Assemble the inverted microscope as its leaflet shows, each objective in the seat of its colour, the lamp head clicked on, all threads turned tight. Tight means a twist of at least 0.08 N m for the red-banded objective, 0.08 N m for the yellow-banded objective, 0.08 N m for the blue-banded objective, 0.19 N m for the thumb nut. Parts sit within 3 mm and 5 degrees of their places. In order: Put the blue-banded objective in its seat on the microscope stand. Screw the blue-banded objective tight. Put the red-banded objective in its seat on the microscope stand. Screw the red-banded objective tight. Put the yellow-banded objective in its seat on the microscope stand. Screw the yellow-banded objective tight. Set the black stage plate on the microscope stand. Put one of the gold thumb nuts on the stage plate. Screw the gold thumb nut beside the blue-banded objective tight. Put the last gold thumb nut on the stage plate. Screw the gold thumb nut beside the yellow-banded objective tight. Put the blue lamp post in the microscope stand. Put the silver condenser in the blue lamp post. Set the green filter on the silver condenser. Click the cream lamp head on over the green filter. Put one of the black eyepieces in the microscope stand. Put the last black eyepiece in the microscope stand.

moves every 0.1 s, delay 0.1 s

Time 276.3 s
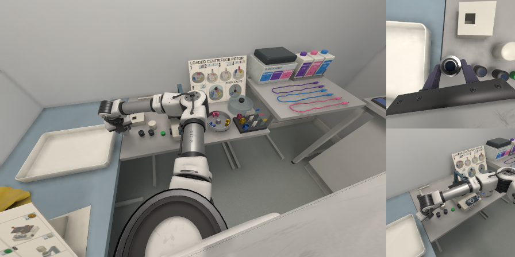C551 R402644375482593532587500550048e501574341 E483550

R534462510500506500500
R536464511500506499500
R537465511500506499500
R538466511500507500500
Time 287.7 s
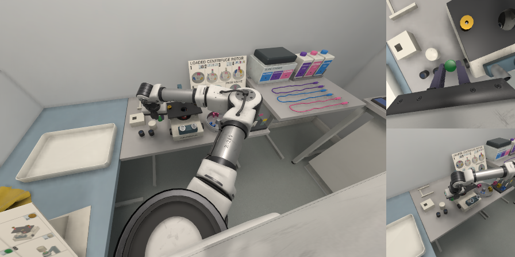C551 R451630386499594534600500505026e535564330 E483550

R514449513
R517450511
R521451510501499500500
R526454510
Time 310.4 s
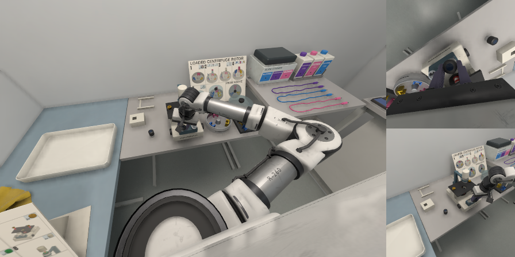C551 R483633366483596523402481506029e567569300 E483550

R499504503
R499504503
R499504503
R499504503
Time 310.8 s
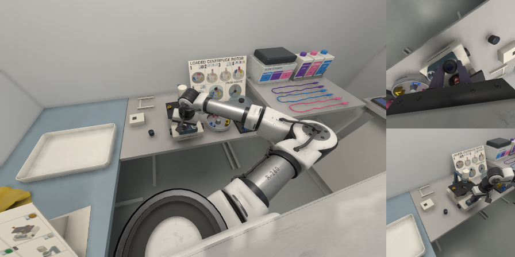C551 R483635367483596523402481506029e567570301 E483550

R499504503
R499504503
R499503503
hold
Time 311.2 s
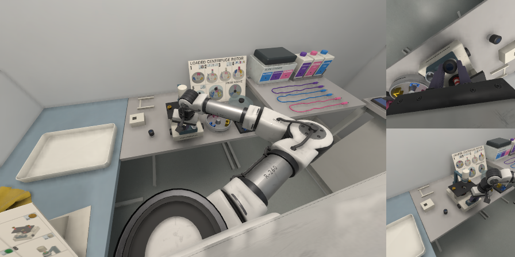C551 R482637368483596523402481506029e566571302 E483550

R500501501501500501500
hold
hold
R500501501500500500521
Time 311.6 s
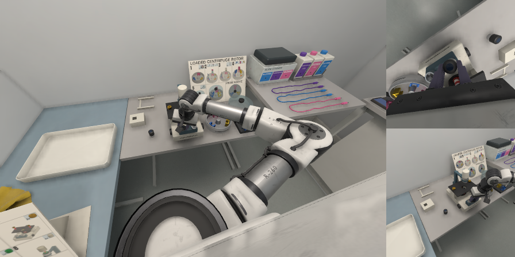C551 R482637369482596523402481506029e566571302 E483550

hold
hold
hold
R500500500
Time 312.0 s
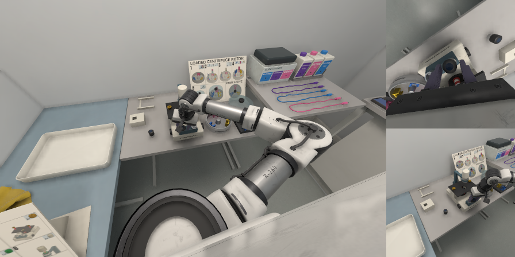C551 R482638369483596523402481506050e566571302 E483550

hold
R500499500
R501494498
R502487496
R502479495
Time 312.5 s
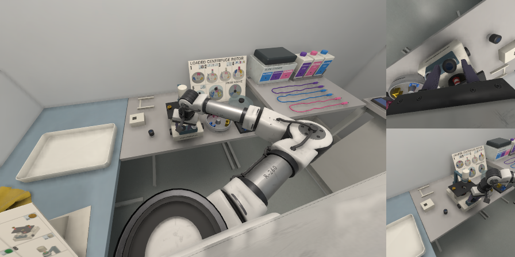C551 R483637368482596523402481506050e566571302 E483550

R498473493500500499500
R484469491501499498500
R468471491502499497500
R457483494503499496500
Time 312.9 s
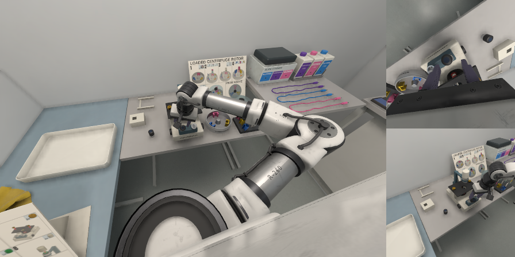C551 R480625366484596524402482505050e565564301 E483550

R452496498503498495500
R451509502502498496500
R453518505502498496500
R456525508503498496500
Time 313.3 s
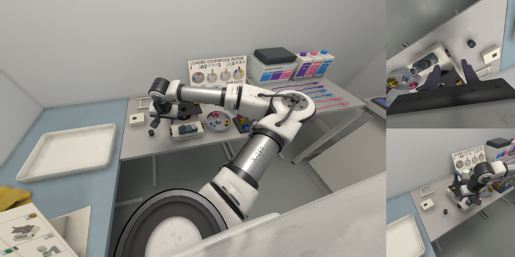C551 R461623365489596527401488502050e551558316 E483550

R459529510503498495500e456513533
R463534511503498496500
R467537512503498496500
R475535512502498497500
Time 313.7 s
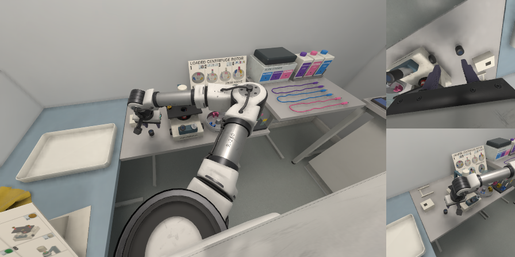C551 R443635368495595531400495499050e533562330 E483550

R483531511502499498500
R491524509
R496516506501499499500
R499508503
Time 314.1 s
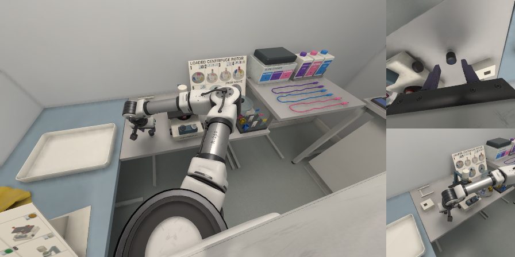C551 R434649373498594534400499497050e521570336 E483550

R500503501500500500500
R500500500
hold
hold
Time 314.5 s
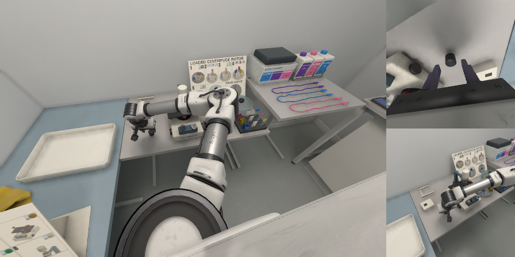C551 R434651374499594534400500497050e520570337 E483550

hold
R501505502
R501510503
R500514505500499499500
R500516506
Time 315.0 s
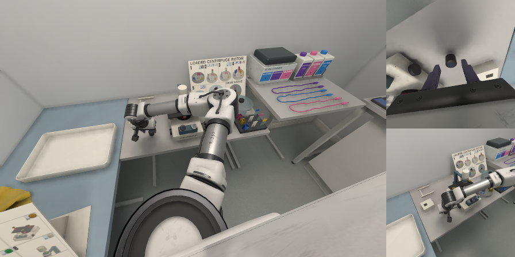C551 R434653375499594534400500497050e520572337 E483550

R500515505
R500512505
R500508503
R500505502
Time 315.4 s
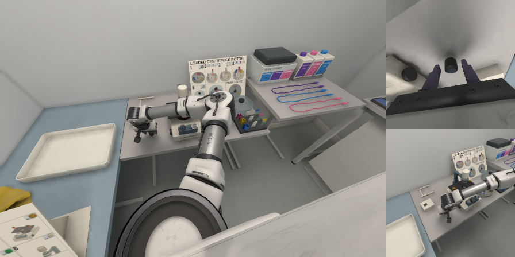C551 R434659377499594534400501496050e519574337 E483550

R500503501
hold
hold
hold
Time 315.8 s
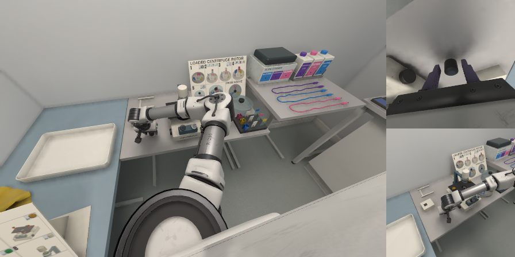C551 R434660377499594534400501496050e518575337 E483550

R500500500500500500460
R500500500500500500460
R500500500500501500460
hold
R500500500500500500460
R500500500500499500468
hold
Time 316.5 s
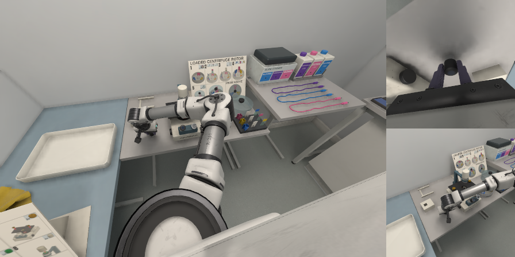C551 R434660377499594534400501496030e518575337 E483550

hold
R500495500500502500500
R500486500500504501500
R504473497500510503500
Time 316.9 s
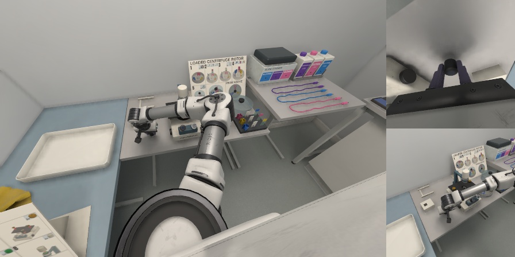C551 R434659377500594534400500498029e519574337 E483550

R511459493500520506500e516486494
R517453488500527509500
R521454486500530510500
R523459485500532509500
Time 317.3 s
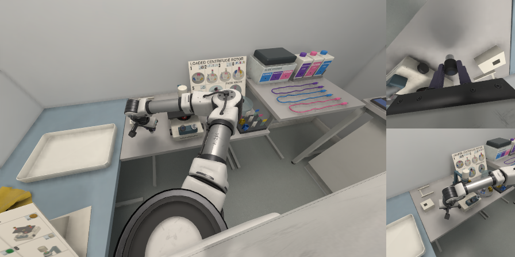C551 R439642373500594534405490529029e528568334 E483550

R525463484500533509500
R526467484500532510500
R527470484500532510500
R529472485501532509500
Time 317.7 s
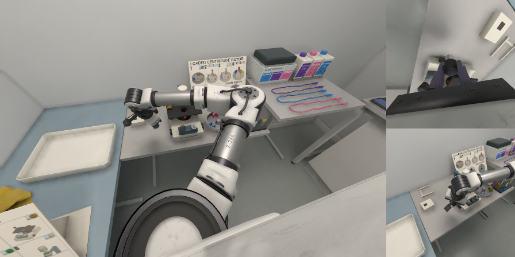C551 R450627367502594534432477569029e539562327 E483550

R531475485501532509500e527496480
R533479486501532510500
R536483487501532510500
R538487489501532510500
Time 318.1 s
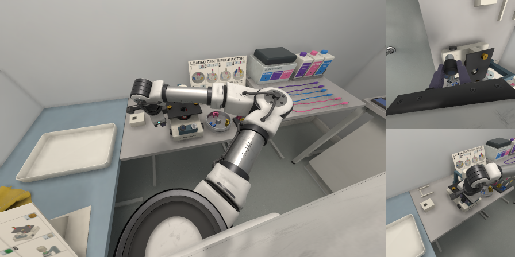C551 R462616361504594534469469590029e548560320 E483550

R541493492502532510500
R543500496502532509500
R545506500502532509500
R544514505502532510500
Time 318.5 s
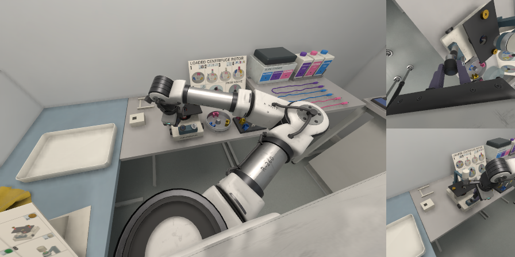C551 R482613358507594534525466590029e564563303 E483550

R542523512502532510500e520526474
R533529517502529508500
R520530519502523507500
R508525517502516505500
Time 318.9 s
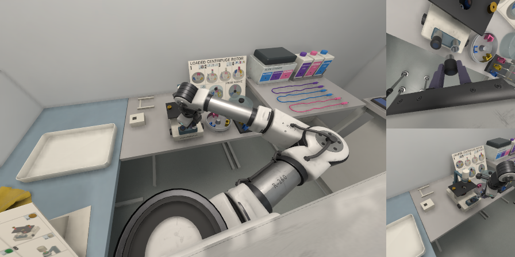C551 R498624363509594533566470568029e570574296 E483550

R502517511501508502500
R499509506501503500500
R499503503
hold
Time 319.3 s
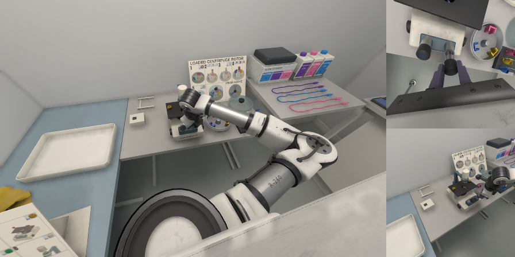C551 R499631367510594533575471560029e569577297 E483550

R500500500
hold
R500501500
R499502501
R499504502
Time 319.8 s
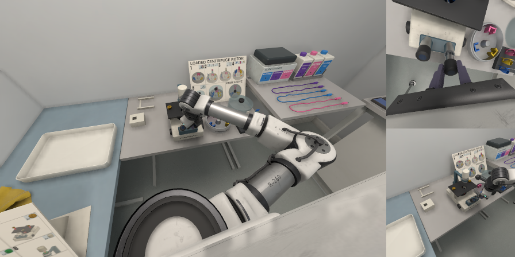C551 R499631367510594533575471560029e569577297 E483550

R499504503
R499504503
R499504502
R500504502
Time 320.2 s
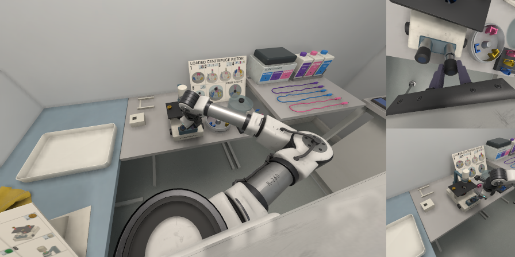C551 R499633369510594533575471560029e568578298 E483550

R500504503
R499505503
R499505503499500500500
R499505503
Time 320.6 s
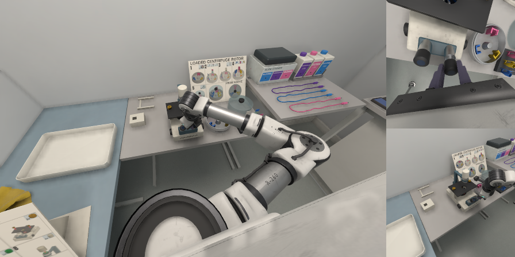C551 R498635370510594533575471560029e568579299 E483550

R499505503
R499504503
R499504503
R500504503
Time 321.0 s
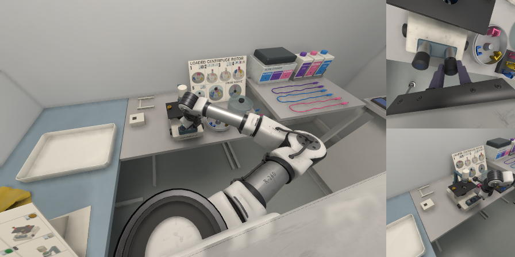C551 R498637371510594533575471560029e567579300 E483550

R500503502
R500502501
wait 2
R500501500500500500521
hold
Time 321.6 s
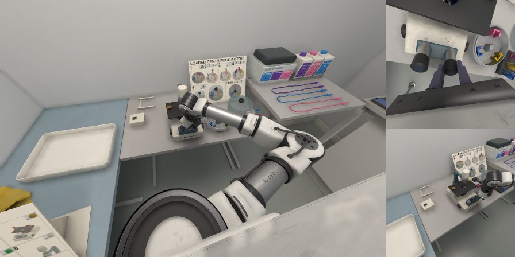C551 R498638372510594533575471560029e567580301 E483550

hold
hold
hold
hold
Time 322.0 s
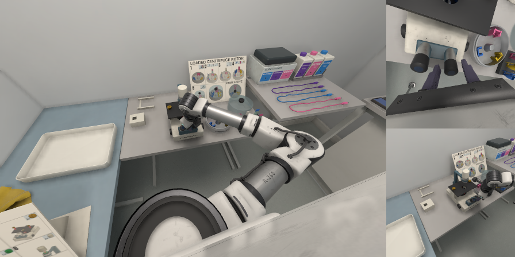C551 R498638372510594533575471560050e567580301 E483550

R499497499
R499492498
R498485495
R498477491
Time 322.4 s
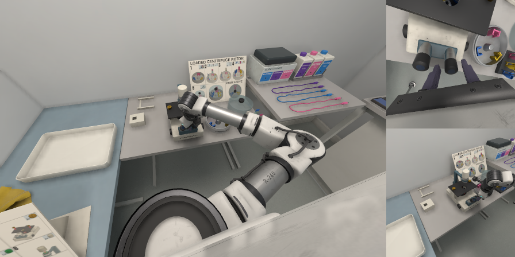C551 R498636371510594533575471560050e567579301 E483550

R498471484
R498469477
R498471474
R498476475
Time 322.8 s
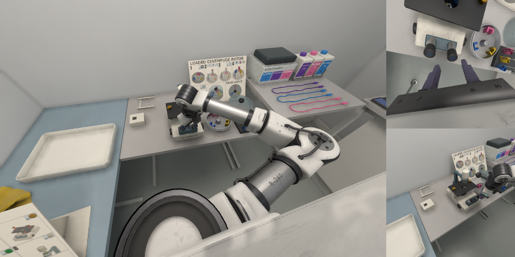C551 R497623364510594533575471560050e569573298 E483550

R498482479
R499488485
R500493491
hold
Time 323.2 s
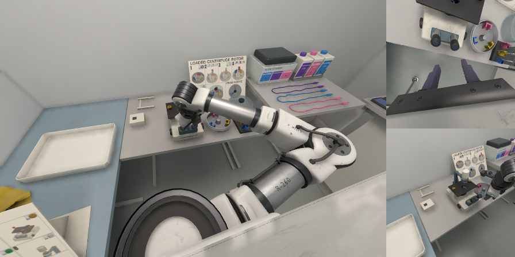C551 R496615355510594533575471560050e571568294 E483550

hold
hold
hold
hold
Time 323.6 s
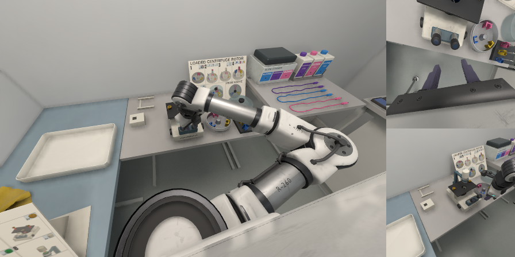C551 R496615355510594533575471560050e571568294 E483550

hold
hold
hold
hold
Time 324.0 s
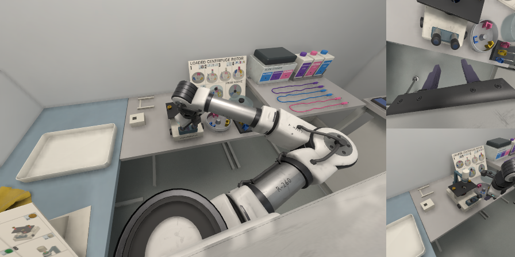C551 R496615355510594533575471560050e571568294 E483550

done
